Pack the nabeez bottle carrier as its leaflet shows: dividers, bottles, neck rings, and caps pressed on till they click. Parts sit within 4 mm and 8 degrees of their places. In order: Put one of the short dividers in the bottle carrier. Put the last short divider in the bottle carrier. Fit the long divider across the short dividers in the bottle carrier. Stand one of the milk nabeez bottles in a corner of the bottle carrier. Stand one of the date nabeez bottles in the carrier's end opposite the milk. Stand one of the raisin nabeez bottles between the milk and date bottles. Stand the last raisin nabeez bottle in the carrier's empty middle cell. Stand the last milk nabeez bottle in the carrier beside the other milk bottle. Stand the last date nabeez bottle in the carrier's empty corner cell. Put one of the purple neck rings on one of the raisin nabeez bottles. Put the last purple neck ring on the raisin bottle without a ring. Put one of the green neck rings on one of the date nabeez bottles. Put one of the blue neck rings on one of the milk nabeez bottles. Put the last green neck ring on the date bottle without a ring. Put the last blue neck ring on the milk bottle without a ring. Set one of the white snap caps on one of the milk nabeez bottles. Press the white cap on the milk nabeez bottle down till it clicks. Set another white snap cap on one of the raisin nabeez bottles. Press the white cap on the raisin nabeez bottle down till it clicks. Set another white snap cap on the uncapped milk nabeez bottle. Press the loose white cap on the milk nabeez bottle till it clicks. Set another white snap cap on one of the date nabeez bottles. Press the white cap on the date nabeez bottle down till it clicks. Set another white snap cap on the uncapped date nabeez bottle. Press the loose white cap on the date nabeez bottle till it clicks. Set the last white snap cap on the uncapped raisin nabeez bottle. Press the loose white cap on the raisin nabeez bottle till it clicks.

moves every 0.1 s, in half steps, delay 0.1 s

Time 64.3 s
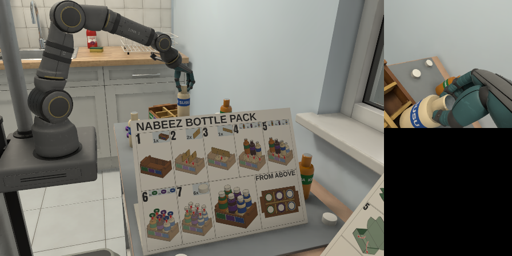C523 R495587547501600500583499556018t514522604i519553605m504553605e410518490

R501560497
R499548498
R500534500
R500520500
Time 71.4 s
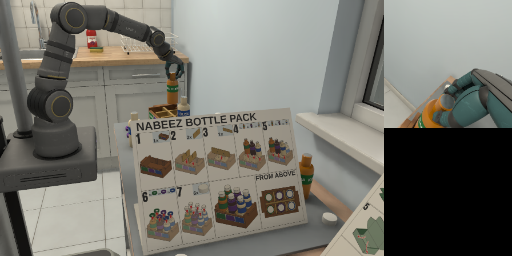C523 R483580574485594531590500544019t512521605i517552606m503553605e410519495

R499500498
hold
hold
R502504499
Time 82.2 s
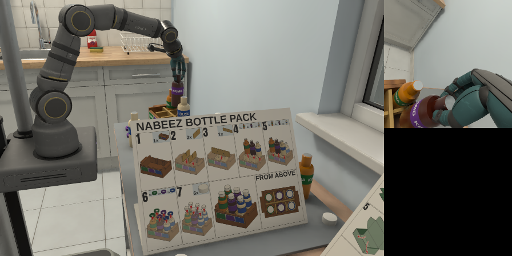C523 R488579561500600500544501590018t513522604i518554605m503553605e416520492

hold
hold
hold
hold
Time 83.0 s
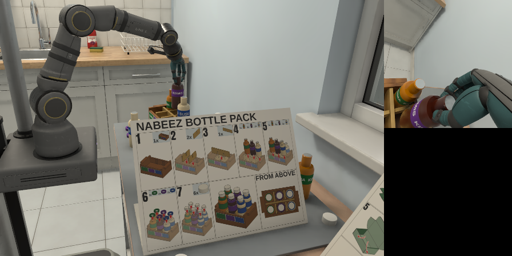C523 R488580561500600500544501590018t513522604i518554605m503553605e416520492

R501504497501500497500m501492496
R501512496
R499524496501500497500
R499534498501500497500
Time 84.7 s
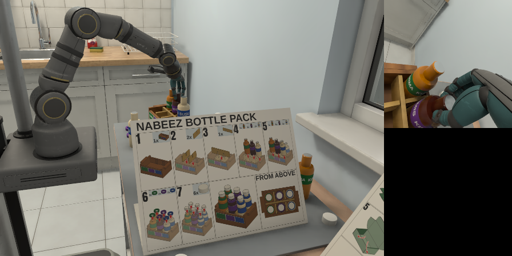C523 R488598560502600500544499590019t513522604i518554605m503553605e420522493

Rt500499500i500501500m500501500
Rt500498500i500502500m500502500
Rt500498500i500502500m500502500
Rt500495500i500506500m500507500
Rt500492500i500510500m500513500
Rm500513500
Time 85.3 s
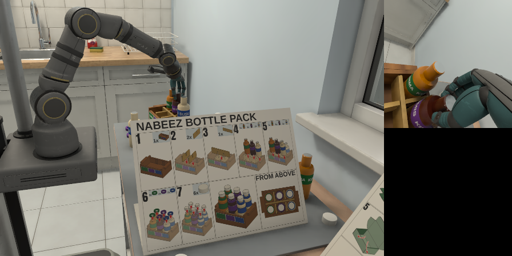C523 R488598561502600500544499590026t513519605i518558605m503557605e420522493

Rm500507500
Rm500501500
hold
R501496497
R503474495
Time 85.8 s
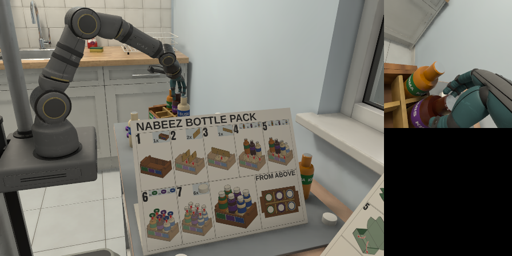C523 R488598561502600500544499590042t513512605i518566605m503567605e420522493

R511450490500504500500
R537430467500510500500
R568426439500518500500e499498492
R599446410501526502500e517506494
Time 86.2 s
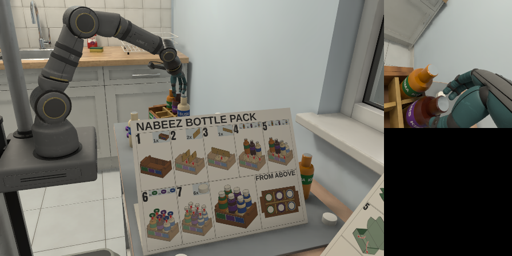C523 R490592559502600500546499589042t513512605i518566605m503567605e419521492

R618472393501532502500
R626494384501534502500
R631506381500536500500
R631510381500536500500
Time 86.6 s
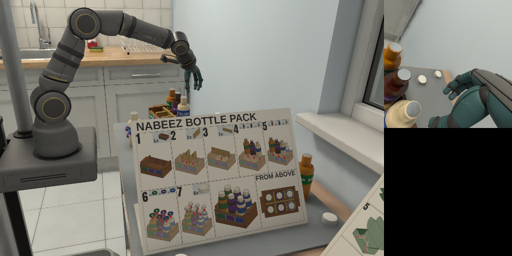C523 R506586545501600500559499581042t513512605i518566605m503567605e423523492

R631512381500536500500
R631512381500536500500
R629512381500536500500
R624518385499534498500
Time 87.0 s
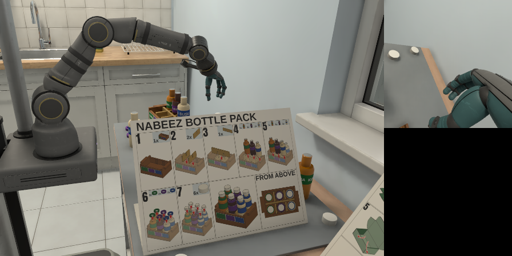C523 R526588526500600500573500568042t513512605i518566605m503567605e434529490

R615528394499532498500
R587538420499524498500
R556544448500516500500
R527534474
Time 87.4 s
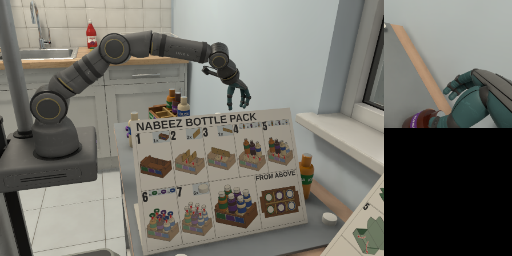C523 R545591509500600500584500554042t513512605i518566605m503567605e446541487

hold
hold
hold
hold
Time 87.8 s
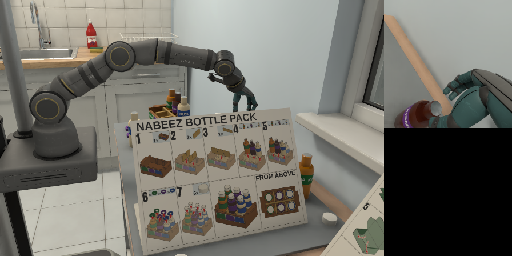C523 R548596506500600500586500552042t513512605i518566605m503567605e449545486

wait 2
R500518500t500504500i500498500m500497500
R500536500t500506500i500495500m500495500
R500550500
R500548500t499505500i500496500m500495500
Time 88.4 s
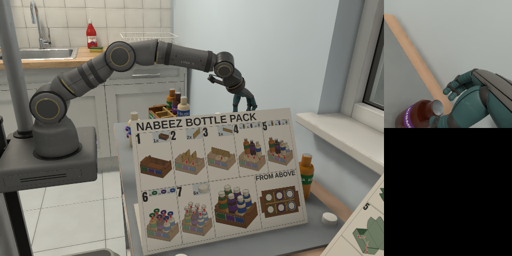C523 R548598506500600500586500552038t513514605i518565605m503564605e449545486

R500534500t499505500i500496500m500495500
Ri500496500m500495500
Rt500505500i500496500m500495500
Rt500501500i500496500m500495500
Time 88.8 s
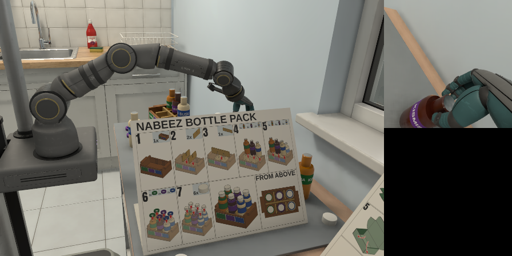C523 R548604506500600500586500552027t512519605i518559605m503559605e450546486

Ri500496500m500495500
Rt500499500i500496500m500495500
Ri500496500m500495500
Rt501505499i499499500m500499500
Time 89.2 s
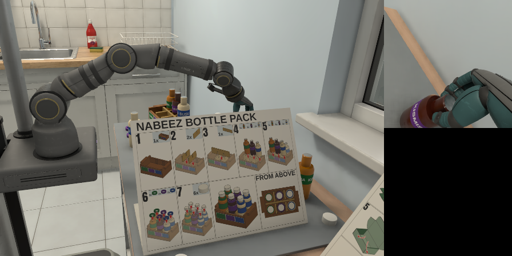C523 R548604506500600500586500552022t512519605i518555605m503553605e450546486

Rt501513497i499496499m501498499
Rt502520494i499492497m501496497
Rt502521494i500489496m501494497
Ri500487496m500492497
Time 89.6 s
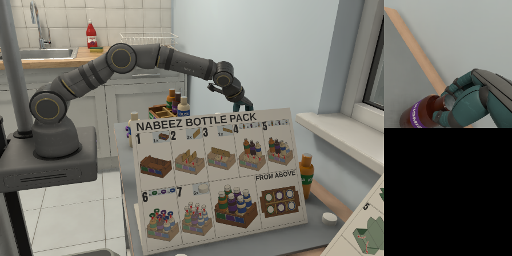C523 R548604506500600500586500552019t513522604i518555605m503553606e450546486

R499494498t501519494
R498488501t500513497i499491498m500494498
R491468505500498500500
R479446513500492500500
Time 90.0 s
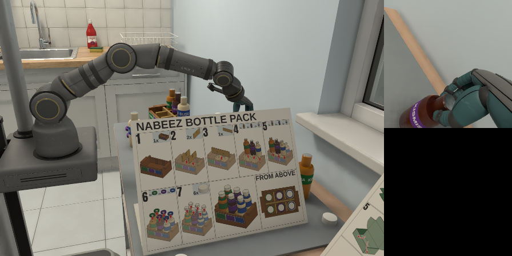C523 R548604506500600500586500552019t513522604i518554605m503552605e450546486

R449420532500482500500t501515496i499491497
R420402550500470500500t501517495i499490496
R396394566500462500500t502519494i499489496m501493497
R381392573500456500500t502520494i499488496
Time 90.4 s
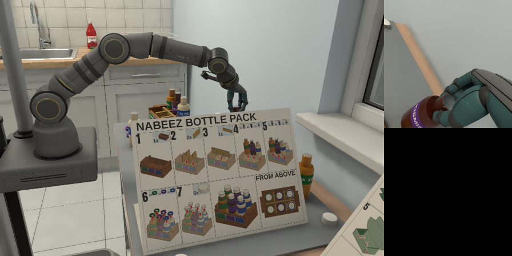C523 R540592511500600500580500560019t512522605i518554605m503552605e445539486

R376394577500454500500
R374394578500452500500
R375394580501452502500
R375396580501452502500
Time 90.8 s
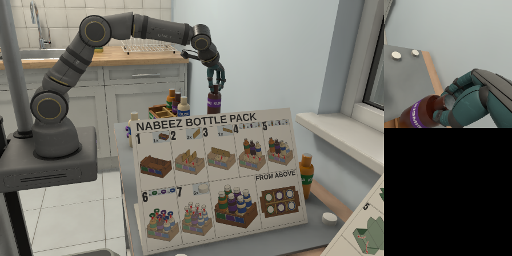C523 R521576523501600500563499577018t513522605i518554605m504552605e432527486

R373402580499452503500
R371412581499452503500
R379434574500454500500
R390460568501458502500
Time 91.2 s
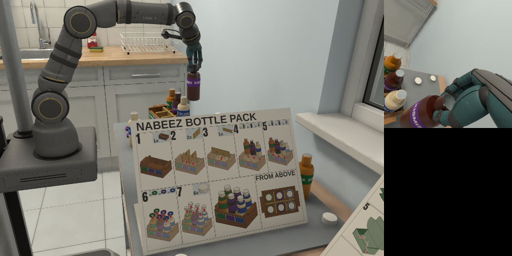C523 R502561536501600500542500591018t513522605i518554605m504552605e421520486

R399490563501462502500
R404516561501464502500
R413538556501466502500
R427554545500472500500
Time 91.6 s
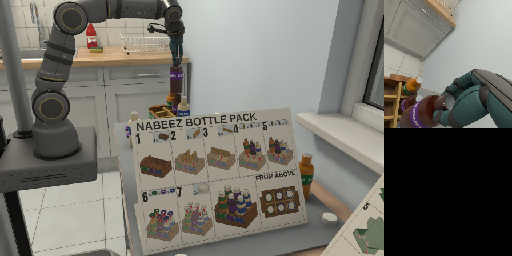C523 R486560547500600500522500598018t513522605i518554605m504552605e414518485

R441576537500476500500
R454594528500482500500
R468596519
R482582510
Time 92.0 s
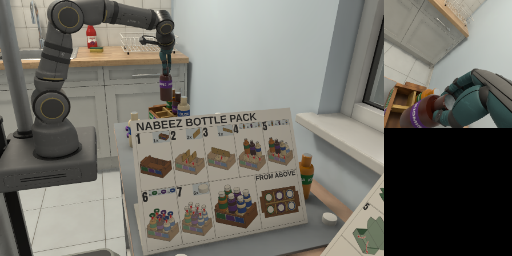C523 R476572553500600500509500600018t513522605i518554605m504552605e411517485

R492552503
R497526499500498500500
hold
hold
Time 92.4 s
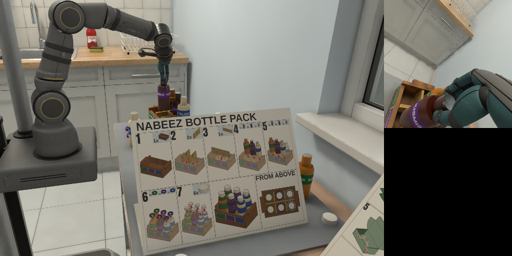C523 R475580554500600500507500600018t513522605i518554605m504552605e411517486

hold
R504504499501500502500
R504512499501500504500
R503524497
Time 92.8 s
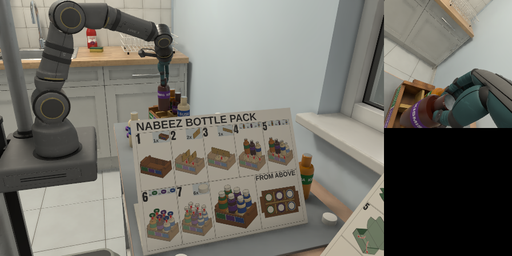C523 R475581554500600500507500600018t513522605i518554605m504552605e412517486

R503536497
R501550497
R501560497
R501564497e513506515
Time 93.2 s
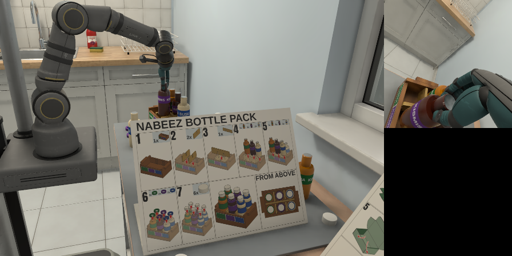C523 R475587554499600501507499600018t513522605i518554605m504552605e413518486

R501560497
R502548499
R499536498
R499520498
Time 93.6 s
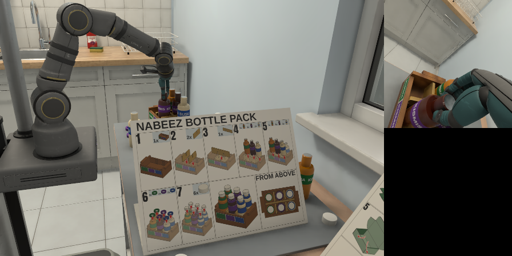C523 R475596554499600501507499600018t513522605i518554605m504552605e416519488

hold
Rt501519494i500488496
hold
hold
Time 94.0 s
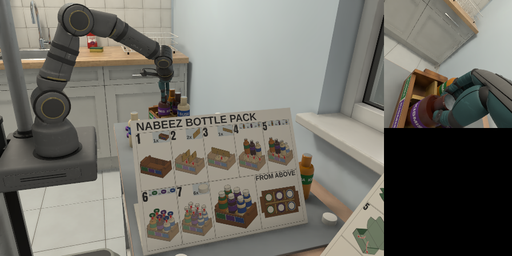C523 R475598554499600501507499600018t513522605i518554605m504552605e417519489

R502502499t500510498i499494499m500496499
Rt501500500i499500500m500499500
Rt500499500i499501500m500501500
Rt500499500i500502500m500502500
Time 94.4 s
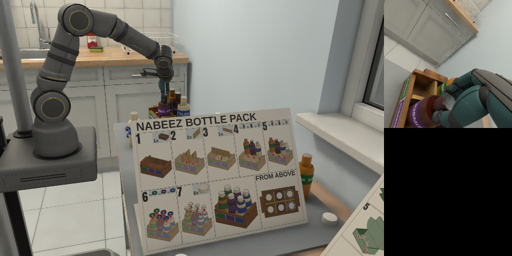C523 R475598554499600501507499600020t513521605i518555606m503553606e417519489

Rt500499500i500502500m500503500
Rt500498500i500503500m500503500
Rt500492500i500508500m500510500
Rt500490500i500509500m500511500
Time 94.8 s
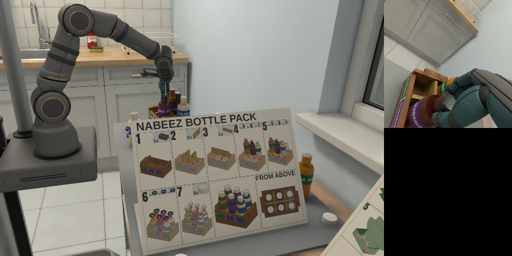C523 R475598554499600501507499600025t513519605i518558605m503556606e417519489

Rt500494500
hold
hold
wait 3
R497484499
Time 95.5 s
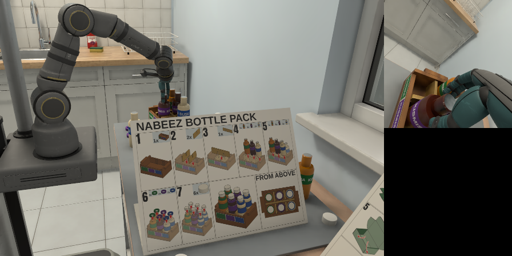C523 R475598554499600501507499600042t513512605i518566605m503566606e417519489

R493460498501498502500
R470436497501492508500
R435424494501480521500
R409428492499472528500
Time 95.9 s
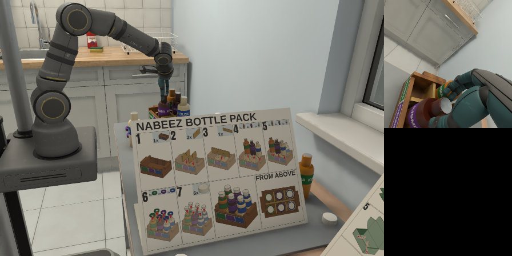C523 R474594554498600501506499600042t513512605i518566605m503566606e415518488

R400446491498468532500
R396466490496468533500
R389480490494466534500
R392490492494468532500
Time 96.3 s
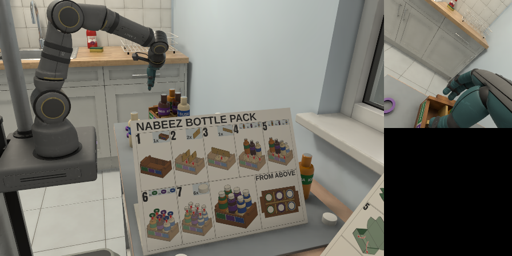C523 R459585553483599499491500600042t513512605i518566605m503566606e410517486

R407498493494472527500
R435502494494480521500
R463504497
R485502499498494507500
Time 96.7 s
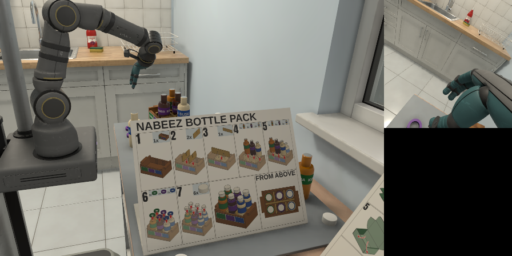C523 R443584551469595492475500597042t513512605i518566605m503566606e408516485

hold
hold
hold
B500496500
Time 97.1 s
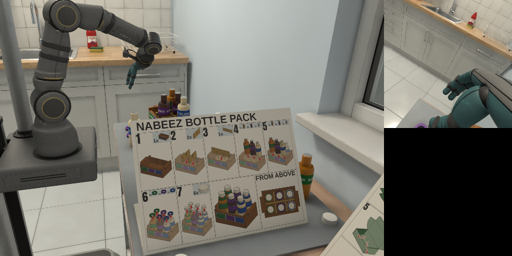C523 R441584551467594490473500596042t513512605i518566605m503566606e408516485

B500485500
B500469500
B500454500
B500444500
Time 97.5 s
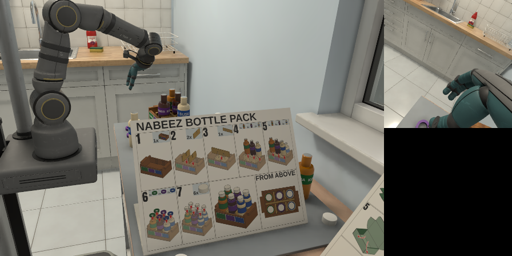C523 R442584547467594490473501596042t513512605i518566605m503566606e410516480

B500440500
B500442500
B500450500
B500463500
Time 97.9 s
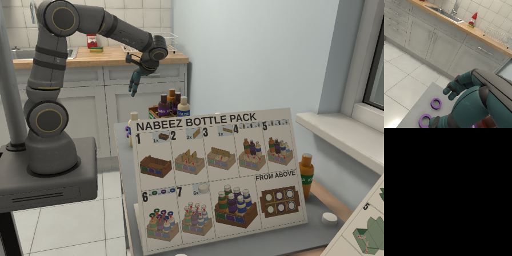C523 R449584524467594490473500596042t513512605i518566605m503566606e416516458

B500480500
hold
R499500504
hold
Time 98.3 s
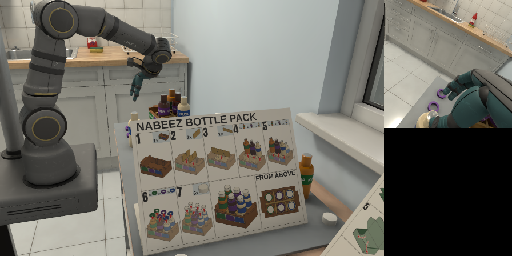C523 R452584514467594490473500596042t513512605i518566605m503566606e419516448

hold
hold
hold
hold
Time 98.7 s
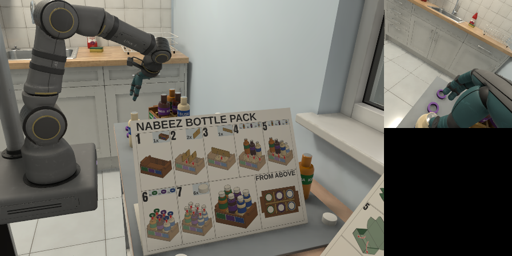C523 R451584515467594490473500596042t513512605i518566605m503566606e419516449

R500506500
R501518502
R499538504
R499554504
R499560504
